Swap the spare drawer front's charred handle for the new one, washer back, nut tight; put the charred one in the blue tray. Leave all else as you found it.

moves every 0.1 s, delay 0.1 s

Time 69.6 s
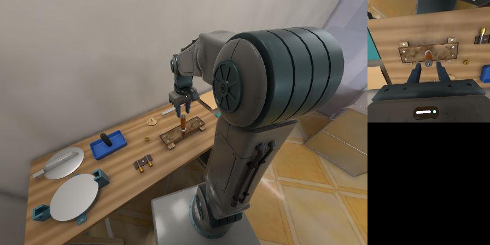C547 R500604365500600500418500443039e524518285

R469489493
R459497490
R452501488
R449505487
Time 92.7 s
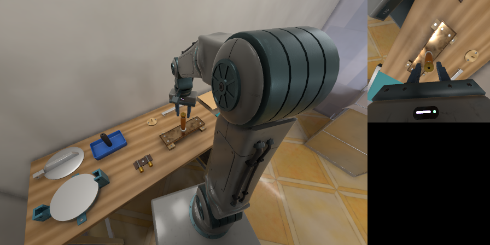C547 R501609366500600500400500502040e524518287

R500500500500442501500
R500500500500443501500
R500500500500443501500
R500499500500442500500
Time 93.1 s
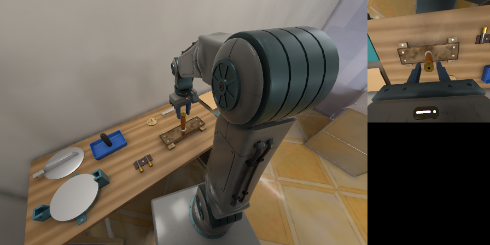C547 R501609366500600500430500428040e524518287

R500500500500442500500
R500500500500442500500
R500500500500442501500
R500500500500442501500
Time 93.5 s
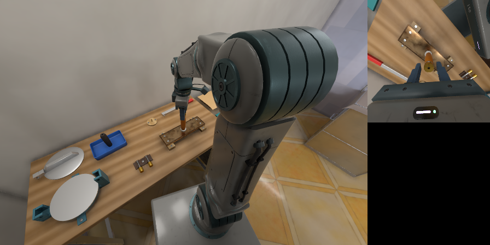C547 R501609366500600500506500400040e524518287

R500500500500443501500
R500500500500443501500
R500500500500442501500
R500500500501442501500
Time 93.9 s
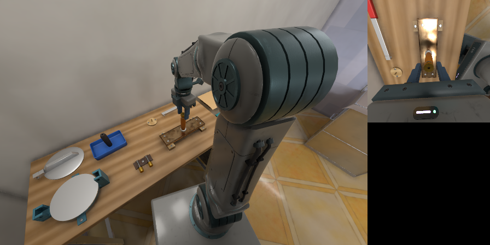C547 R501609366500600499578500437040e524518288

R500500500501442501500
R500499500500446500500
R500500500500465500500
R500500500
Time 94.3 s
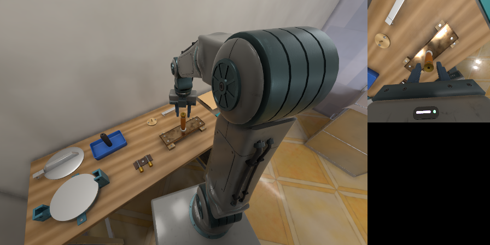C547 R501609366500600500600500503040e524518287

R501500500500498500500
R500500500500500500460
R500500500
hold
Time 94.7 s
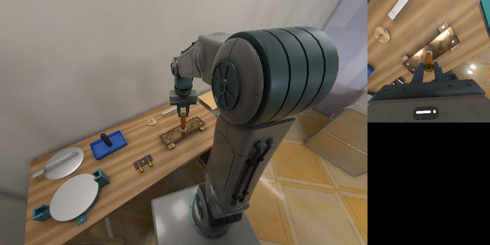C547 R501609366500600500600500505024e524518287

hold
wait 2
R500500500500523500500
R500500500500546499500
R500500500500557499500
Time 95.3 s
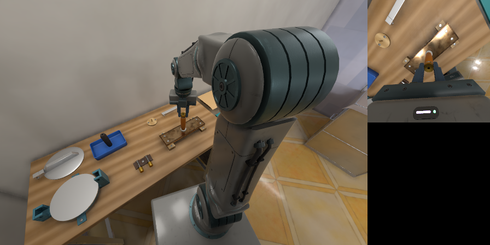C547 R501609366500600500596500473023e524518287

R500500500500557499500
R500500500500558499500
R500500500500558499500
R500500500499558499500
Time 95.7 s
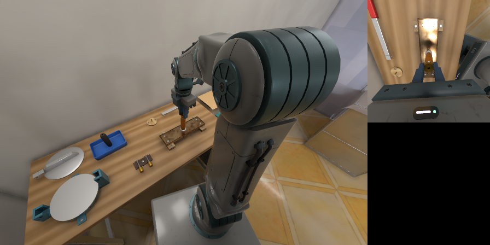C547 R501609366499600501546501411023e524518287

R500500500499558499500
R500500500499558499500
R500500500499558499500
R500500500499558499500
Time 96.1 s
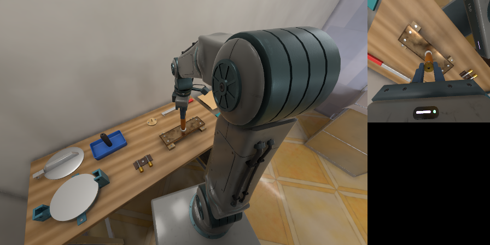C547 R501609366500600500465500406023e524518287

R500500500499558499500
R500500500500557499500
R500500500500557499500
R500500500500558500500
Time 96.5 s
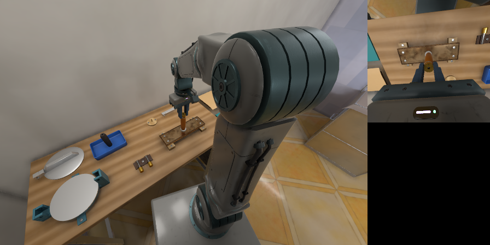C547 R501609366500600500408500461023e524518287

R500500500500558499500
R500500500500558499500
R500500500500558499500
R500500500500558499500
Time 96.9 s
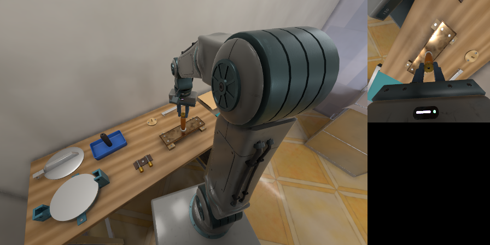C547 R501609366500600500409500542023e524518287

R500500500500558499500
R500500500499558499500
R500500500499558499500
R501500500499558499500
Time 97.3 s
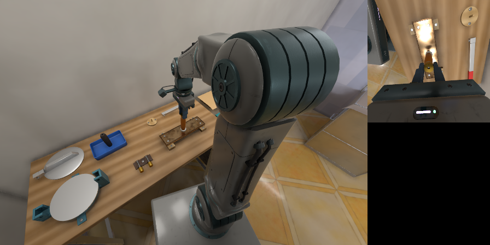C547 R501609366500600500470500595023e524518287

R501500500500558499500
R501500500500558499500
R501500500499557499500
R500500500499557499500
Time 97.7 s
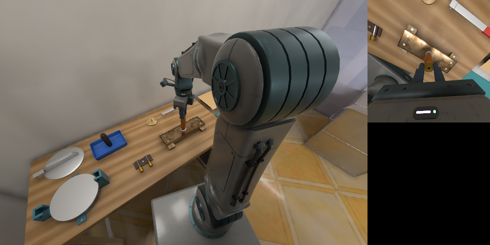C547 R501609366500600500550500587023e524518287

R500500500499550499517
R500500500500512500500
R500500500500470500500
R500499500500447500500
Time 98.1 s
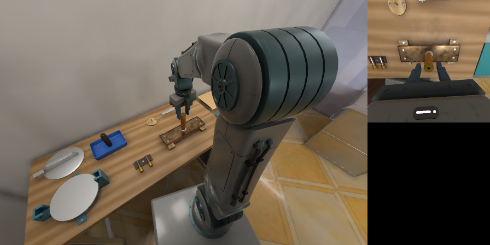C547 R501609366500600500566500575040e524518287

R500500500500443500500
R500500500500442501500
R501500500500442501500
R500500500500442501500
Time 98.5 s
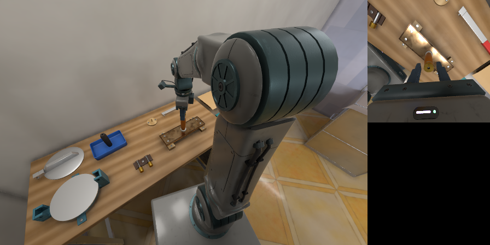C547 R501609366500600500490500599040e524518287

R500500500500442500500
R500500500500442500500
R500500500500443501500
R500500500500443501500
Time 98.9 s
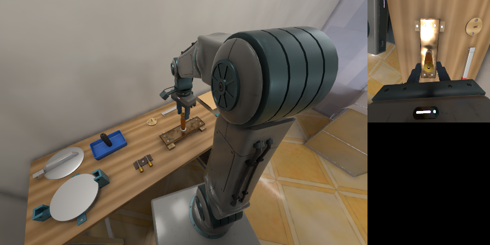C547 R501609366500600500420500560040e524518287

R500500500500442500500
R500500500500442500500
R500500500500442501500
R500499500500442501500
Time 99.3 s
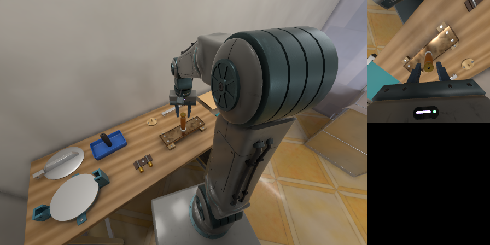C547 R501609366500600500402500482040e524518287

R500499500500442500500
R500500500500442500500
R500501500500443501500
R500500500500443501500
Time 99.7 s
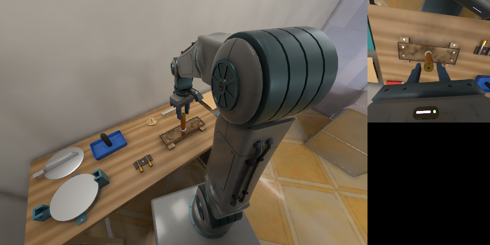C547 R501609366500600500447500415040e524518287

R500500500500442500500
R500500500500442500500
R500500500500442501500
R501499500500442501500
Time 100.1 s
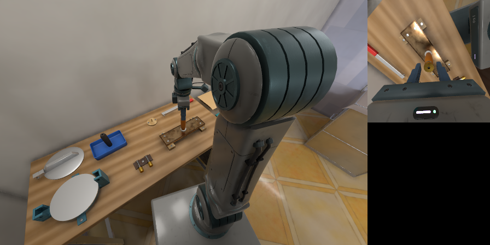C547 R501609366500600500527500404040e524518288

R501500500500442501500
R500500500500443501500
R500500500500443501500
R500500500501442501500
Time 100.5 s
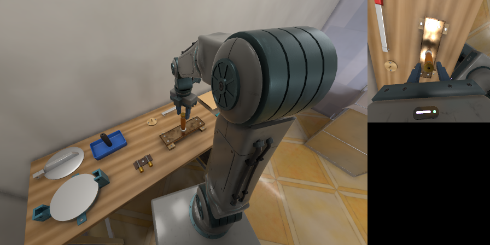C547 R501609366500600499589500454040e524518288

R500500500501446501500
R500500500500465500500
R500500500500486500500
hold
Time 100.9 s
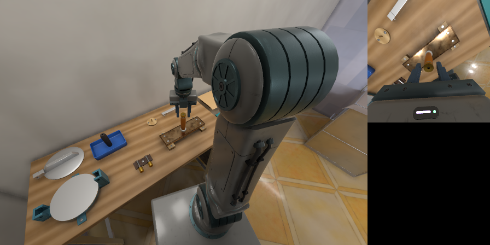C547 R501609366500600500600500505040e524518287

R500499500500500500460
hold
R500500500
hold
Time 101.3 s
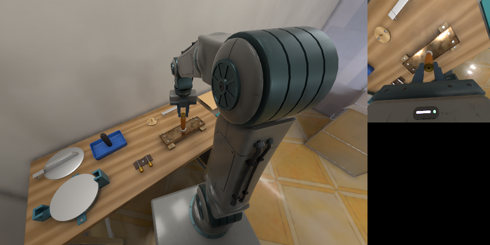C547 R501609366500600500600500505023e524518287

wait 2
R500500500500522500500
R500500500500543500500
R500501500500553499500
R500501500500553499500
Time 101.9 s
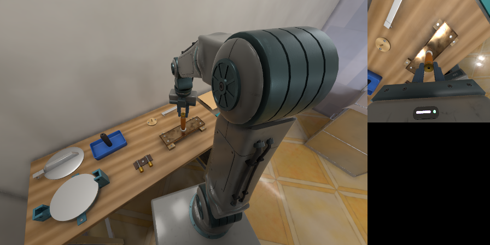C547 R501609366500600500594500467023e524518287

R500501500500554499500
R500501500500554499500
R500501500499553499500
R500501500499553499500
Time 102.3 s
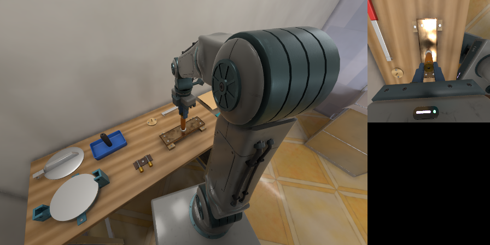C547 R501609366499600500544501410023e524518287

R500501500499554499500
R500501500499554499500
R500501500499554499500
R500501500499552499500
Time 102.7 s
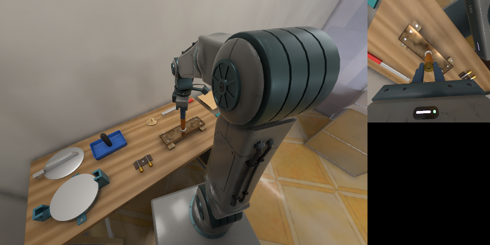C547 R501609366500600500470500405023e524518287

R500501500499545499500
R500500500500537499500
R500500500500533500500
R500500500500533500500
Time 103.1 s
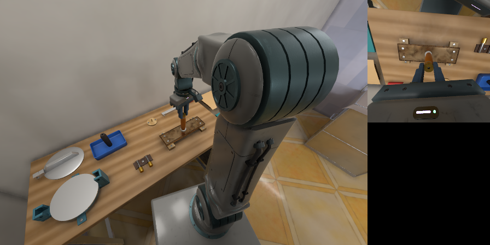C547 R501609365500600500420500439023e524518287

R500500500500533500500
R500500500500532499500
R500500500500532499500
R500500501500532499500
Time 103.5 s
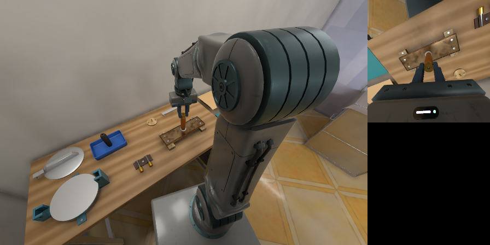C547 R501609365500600500402500482023e524518287

R500500501500533500500
R500500501500533500500
R500500501500533499500
R500500500500531499500
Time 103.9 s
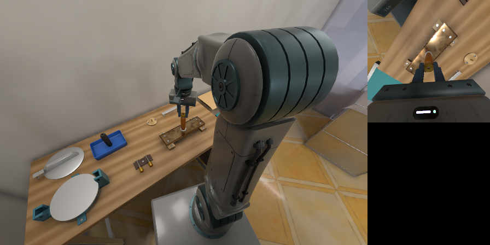C547 R501609366500600500404500528023e524518287

R500500500500524500500
R500500500500517500500
R500500500500500500500
hold
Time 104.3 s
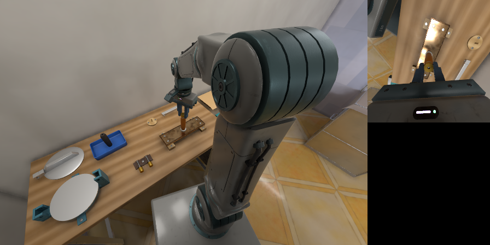C547 R501609366500600500416500554023e524518287

hold
hold
hold
R500500500500499500527
hold
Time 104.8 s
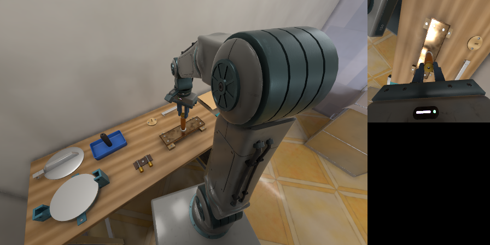C547 R501609366500600500413500550024e524518287

hold
hold
hold
R500495500
R500487500
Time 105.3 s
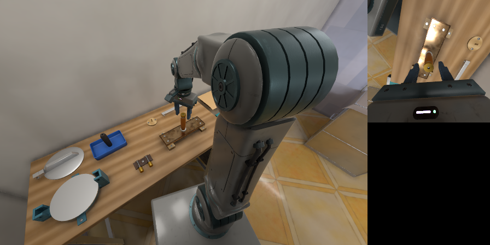C547 R501609366500600500413500549050e524518287

R500475500
R500466500
R500462500
R500463500
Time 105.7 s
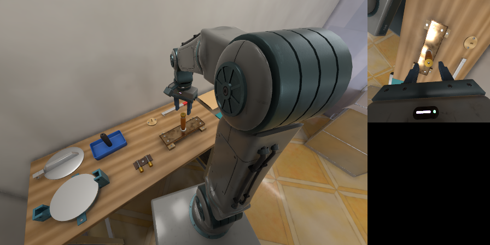C547 R501598365500600500413500549050e525517283

R500470501
R500479501
R500489500
R500496500
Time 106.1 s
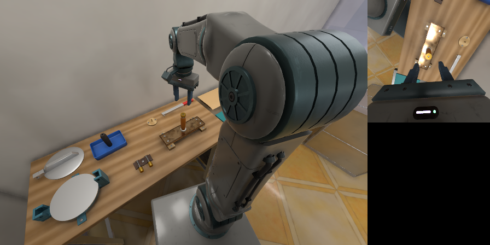C547 R501587366500600500413500549050e525517282

R500499500
hold
hold
hold
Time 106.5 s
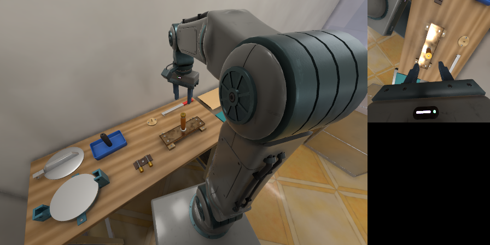C547 R501586366500600500413500549050e525517282

hold
hold
hold
hold
